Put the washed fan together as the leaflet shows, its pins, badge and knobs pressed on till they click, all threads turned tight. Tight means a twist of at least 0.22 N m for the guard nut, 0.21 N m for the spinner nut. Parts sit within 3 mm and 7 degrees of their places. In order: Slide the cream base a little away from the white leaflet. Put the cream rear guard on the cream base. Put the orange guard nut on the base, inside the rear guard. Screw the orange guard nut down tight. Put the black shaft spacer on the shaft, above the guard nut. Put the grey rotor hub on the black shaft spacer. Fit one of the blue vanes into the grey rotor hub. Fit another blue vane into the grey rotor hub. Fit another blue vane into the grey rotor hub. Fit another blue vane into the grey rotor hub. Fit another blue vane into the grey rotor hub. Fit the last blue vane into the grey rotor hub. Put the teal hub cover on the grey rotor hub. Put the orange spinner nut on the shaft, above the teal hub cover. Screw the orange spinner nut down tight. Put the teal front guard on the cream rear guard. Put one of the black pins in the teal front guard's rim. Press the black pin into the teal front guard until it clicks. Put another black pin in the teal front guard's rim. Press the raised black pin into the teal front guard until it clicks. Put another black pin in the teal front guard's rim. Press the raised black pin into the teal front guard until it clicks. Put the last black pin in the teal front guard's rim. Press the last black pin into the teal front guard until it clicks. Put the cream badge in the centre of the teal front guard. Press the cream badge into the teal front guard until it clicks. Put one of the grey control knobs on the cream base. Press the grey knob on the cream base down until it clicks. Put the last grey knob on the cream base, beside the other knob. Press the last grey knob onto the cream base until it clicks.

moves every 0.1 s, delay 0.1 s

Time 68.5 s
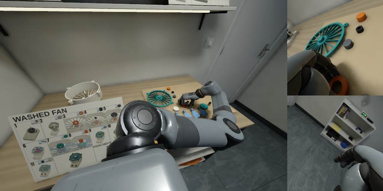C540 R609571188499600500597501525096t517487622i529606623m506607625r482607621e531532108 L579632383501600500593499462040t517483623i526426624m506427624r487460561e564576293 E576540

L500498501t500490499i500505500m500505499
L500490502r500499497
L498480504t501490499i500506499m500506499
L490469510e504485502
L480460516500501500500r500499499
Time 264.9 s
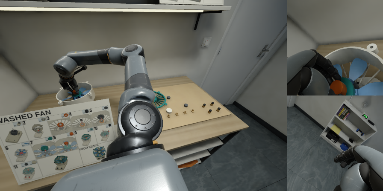C540 R609571188499600500597501525096t517487622i529606623m506607625r482607621e531531109 L384594379501600501588500452025t516476624i525435624m506435624r487460565e489534354 E576540

L500499500500510500500i499507498m500506498r500500497
L500499500500521500500r500500497
L500499500500536500500
L500499500501549500500r500500497
L500499500501557500500
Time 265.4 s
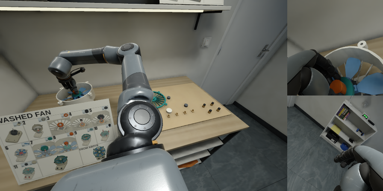C540 R609571188499600500597501525096t517487622i529606623m506607625r482607621e531531108 L384594378500600500562499421024t517475623i525435624m506435624r487460561e478532352 E576540

L499499500501558499500
L499499500501558499500r500499498
L499499500501556499500t501488497i500505499m500504499
L499498499501546500500t500495499i500502500m500501500r500500499
L499499499501532500500t499500500i500499500m500499500r500501501
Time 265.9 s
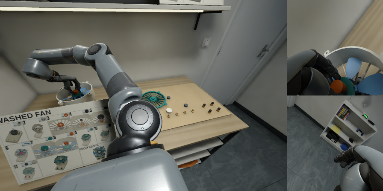C540 R609571188499600500597501525096t517487622i529606623m506607625r482607621e531531109 L384595379500600499464500407024t518475624i525434625m506436624r487459558e452533339 E576540

L500499500500508500500t499502500m500499500
L500499500500485499500t499502500i500499500m500498500
L501499501500465500500t499502500i500499500m500498500
L501500501499451500500t499503500i500498500m500497500
L501500500499444500500t500502500
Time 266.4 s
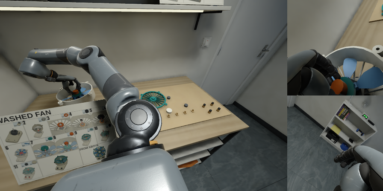C540 R609571188499600500597500525096t517487622i529606623m506607625r482607621e531531109 L384594379500600500481500402030t517479624i525432625m506433624r487460559e461531345 E576540

L500500500499443500500
L500500500499442500500t500499500i500498500m500498500r500500503e553505520
L500501500499444500500t499496500i500503500m500502500r500500508
L500501500499454500500t499493500i500505500m500505500
L500500501499469501500
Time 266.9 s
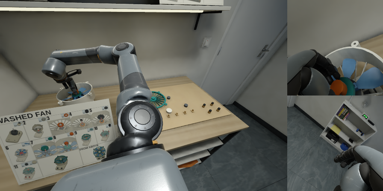C540 R609571188499600500597501525096t517487622i529606623m506607625r482607621e531531108 L384595378501600501574500433030t517478624i525431625m506432624r487460564e485533354 E576540

L499500501499492501500t500499500i499506500m500505500
L500500501500514500500t501496499i500502499m500501499
L500500500500536500500t502489498i500503499m500503499r500500498
L500500500500550500500t502484496i500505498m500505498r500500497
L499499500501557500500t501484496i500506498m500506498
